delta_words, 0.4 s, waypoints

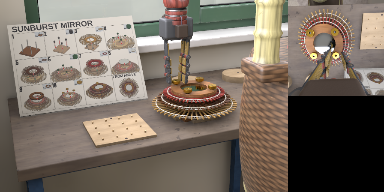R 87 362 1196, -1 100 0, -94 -1 -35, 34. Camera 474, -1 33 94, 100 3 0

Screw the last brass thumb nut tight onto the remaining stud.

R left 1 away 1 cw 1 close 16
